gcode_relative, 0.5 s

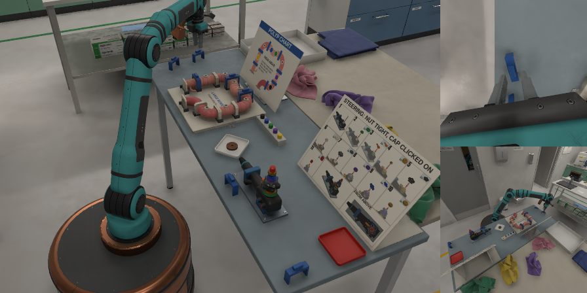R 796 403 941, 0 -1 -100, 0 -100 1, 28. Base. Camera -420 -1108 1848, 52 58 -63, 74 -67 0

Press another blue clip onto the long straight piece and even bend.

G91 G1 X0.1 Y1.0 Z-12.4 A0.2 B0.1 C0.1 S27.9
